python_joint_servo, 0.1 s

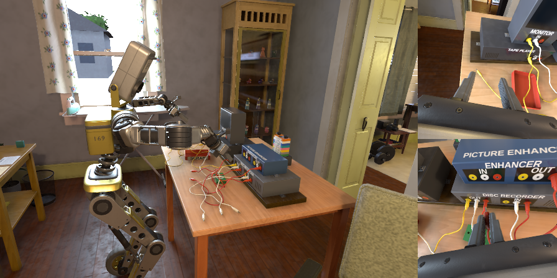R joints 111 60 -118 119 -124 48 61, 517 -212 933, 66 17 -73, 25 -97 0, 10. L joints 110 97 -102 123 -100 49 15, 454 366 999, 74 -20 -64, -26 -96 0, 47. Torso joints 350. Base. Camera 27 -1261 1409, 33 89 -31, 94 -34 2
right.servo_j([1.929, 1.041, -2.061, 2.082, -2.168, 0.843, 1.066])
right.gripper.move(0.010)
left.servo_j([1.922, 1.687, -1.787, 2.151, -1.737, 0.852, 0.270])
left.gripper.move(0.047)
torso.move(0.350)
base.move(0.000, 0.000, 0.000)

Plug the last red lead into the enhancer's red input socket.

right.servo_j([1.904, 0.929, -2.028, 2.005, -2.250, 1.001, 1.341])
right.gripper.move(0.008)
left.servo_j([1.923, 1.687, -1.786, 2.150, -1.736, 0.853, 0.269])
